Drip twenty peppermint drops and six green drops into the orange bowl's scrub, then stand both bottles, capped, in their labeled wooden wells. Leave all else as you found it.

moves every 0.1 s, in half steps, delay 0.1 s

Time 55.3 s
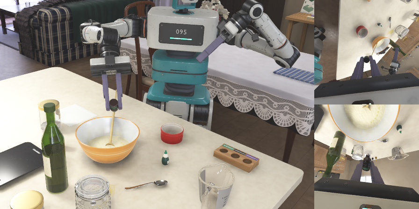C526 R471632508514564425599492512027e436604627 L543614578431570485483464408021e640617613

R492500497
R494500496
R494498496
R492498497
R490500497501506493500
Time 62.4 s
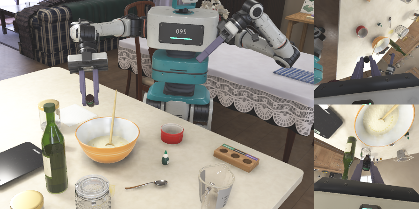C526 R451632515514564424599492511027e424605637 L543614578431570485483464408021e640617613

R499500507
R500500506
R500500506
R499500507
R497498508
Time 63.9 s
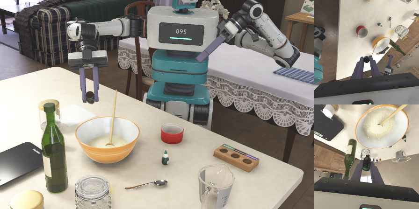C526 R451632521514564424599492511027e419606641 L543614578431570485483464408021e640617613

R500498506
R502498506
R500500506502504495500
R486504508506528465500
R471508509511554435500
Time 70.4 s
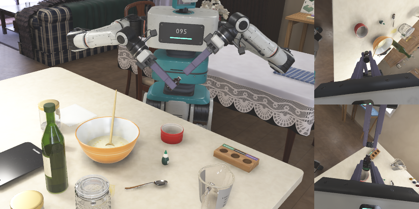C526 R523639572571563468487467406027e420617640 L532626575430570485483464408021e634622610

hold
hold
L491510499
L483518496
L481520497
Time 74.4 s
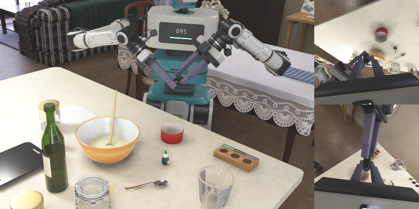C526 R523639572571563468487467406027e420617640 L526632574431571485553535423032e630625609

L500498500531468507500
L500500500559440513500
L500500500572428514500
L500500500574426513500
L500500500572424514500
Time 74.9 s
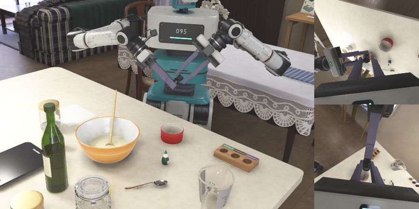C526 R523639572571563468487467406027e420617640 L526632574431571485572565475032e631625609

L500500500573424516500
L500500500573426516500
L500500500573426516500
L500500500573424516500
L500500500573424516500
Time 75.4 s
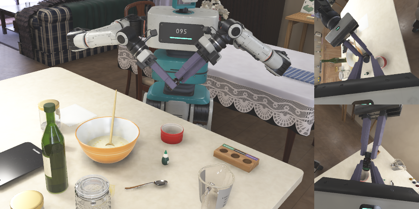C526 R523639572571563468487467406027e420617640 L526632574431571485545558568032e631625609

L500500500573426516500
L500498500575426515500
L500498500575426515500
L500500500572426514500
L500500500572424514500
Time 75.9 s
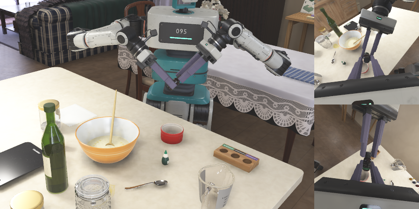C526 R523639572571563468487467406027e420617640 L526632574431571486476496597032e631625609

L500500500572424514500
L500500500573424516500
L500500500573424516500
L500500500573426516500
L500498500573426516500
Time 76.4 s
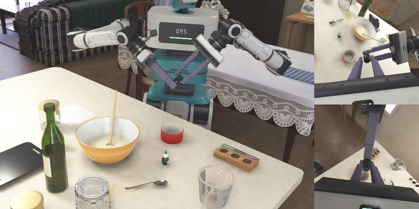C526 R523639572571563468487467406027e420617640 L526632574431571485429438534032e631625609

L500498500575426515500
L500500500568430514500e495504498
L500500500542456507500
hold
hold
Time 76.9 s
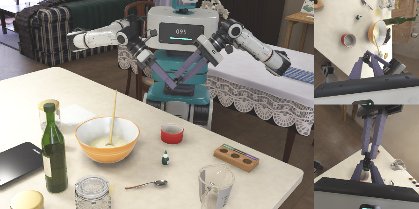C526 R523639572571563468487467406027e420617640 L526631574431571485439432459032e631625609

L500502500500500500468
hold
hold
hold
hold
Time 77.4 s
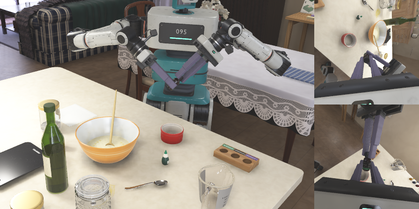C526 R523639572571563468487467406027e420617640 L526632574431571485439432459021e631625609

hold
L500500500496506500500
L501500502472530494500
L501500502446556489500
L500500500435566487500
L500500500434568485500
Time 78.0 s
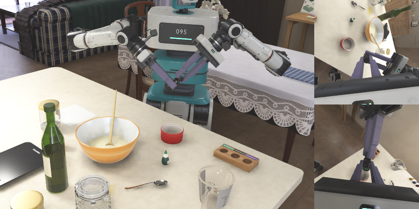C526 R523639572571563468487467406027e420617640 L526632574431571485430429489021e631625609

L500500500432570486500
L500500500432570486500
L501500502432570486500
L501500502431570484500
L500500500429570485500
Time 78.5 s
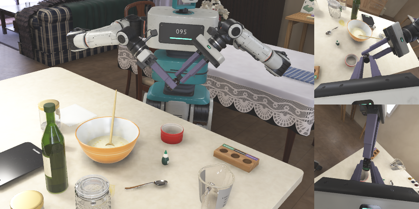C526 R523639572571563467486466407027e420617641 L526632574431571485439454564022e630626609

L500498500430572487500
R501502502504498500500 L500500500430572487500
L500500500429572485500
L500500500431572484500
L501498502434568485500
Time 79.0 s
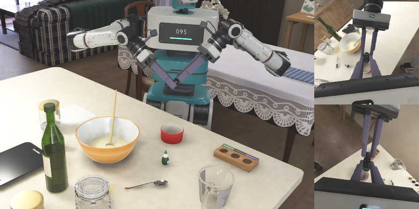C526 R523639572571563467486467407027e420617641 L526632574431571485501522598022e630626609

L503498501460542490500
L503496503486516497500
R498500501503496501500 L503496501
hold
hold
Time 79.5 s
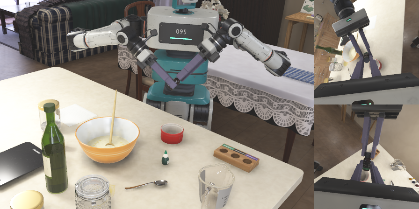C526 R523639572571562468487467407027e420617640 L526631574431571485532548581021e630625609

R498502501500500500519
hold
hold
hold
hold
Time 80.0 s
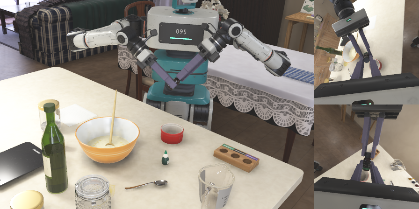C526 R523639572571562467486467407027e420617641 L526631574431571485532549581021e630625609

R500500500
R498498501 L502500499500498500500
R486488508 L508508493505488496500
R469474514 L517518484512474491500
R452458521 L527528476518456486500
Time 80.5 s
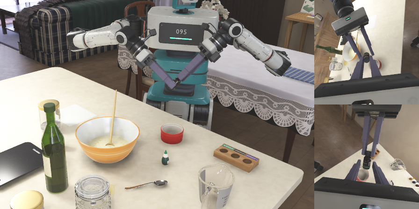C526 R522638573571563468487467406046e419617641 L528632573433572484531547583021e631625609

R443448525 L538538470525444481500
R453456523 L543542468529438480500
R467472515 L548542468529434480500
R483486507 L548542468529432482500
L546542471529432482500
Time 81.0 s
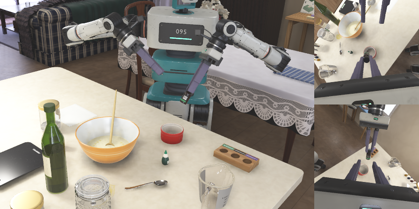C526 R509627578571562468487467407046e413613649 L538642566457586473488524596021e628620607

L545542471528432484500
L543540474527430487500
L542538477529432486500e472484490
L541540477529432486500e475474491
L540542476527430487500e475470491
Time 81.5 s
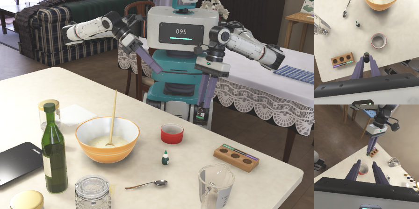C526 R509626578571563468487467406046e412613650 L550653558486597482432504573021e621617603

L539546478526434490500e475486493
L528558484519452493500
L516572491511472496500
L507564495504486499500
L502544499
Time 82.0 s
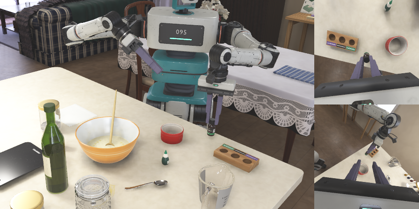C526 R509627578571563468487467406046e412613650 L559669553500600500405500530021e615616602

L500528500
L500520500500502500514
R500500500 L500510500
L500504500500500500500
hold
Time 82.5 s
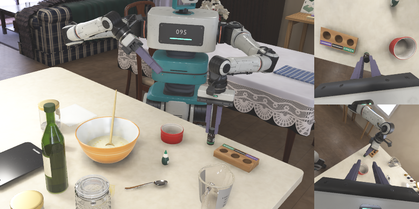C526 R509627578571563468487467406046e412613650 L559677553500600500404500529021e615620602

hold
hold
hold
hold
L500482500
L497462499498500501509
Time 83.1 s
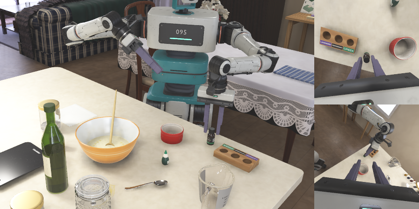C526 R509627578571563468487467406046e412613650 L559677553500600500404500529035e615620602

L489444494494502502500
L476438484489504504500
L449464464475506508500
L427498447462508513500
L418514440457510515500
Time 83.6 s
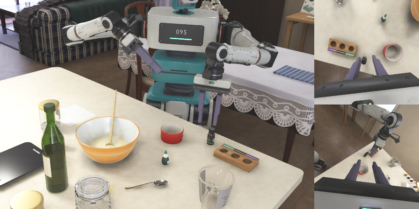C526 R509627578571563468487467406046e412613650 L551665547495599486405500532044e613614601

L414516440457510517500
L412514440458512519500
L414514442456512520500
L420512446458510519500
L429510453464508519500
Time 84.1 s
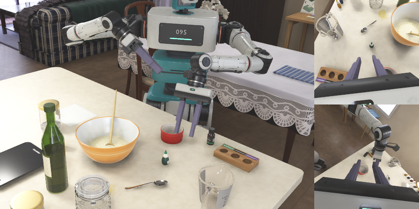C526 R509627578571563468487467406046e412613650 L528669531477584450409500542044e609621601

L445508464473508513500
L464506475480506510500
L483504490
L495500498
hold
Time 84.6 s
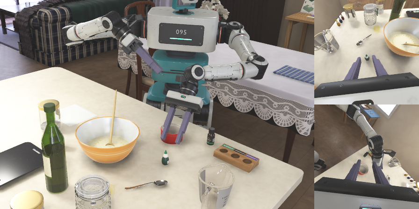C526 R509627578571563468487467406046e412613650 L517670524468571438411500546044e606627601

L500500500
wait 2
L496514489500500500495
L489526477
L486532471
L486532471498500501495
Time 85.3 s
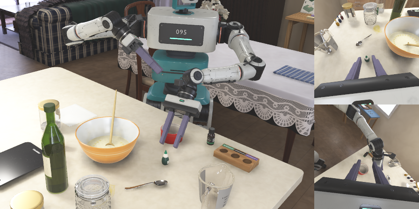C526 R509627578571563468487467406046e412613650 L516674520468571438411500546039e603628601

L487530473
L489524478500500500496
L493514488
L499504496
hold
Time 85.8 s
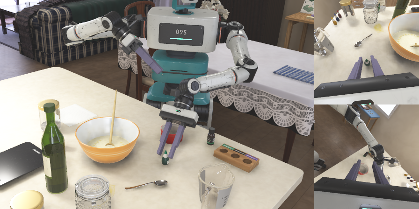C526 R509627578571563468487467406046e412613650 L513680515467571438411500546032e596630601

L500500500500500500495
L500500500
L500500500500500500495
hold
L500500500500500500495
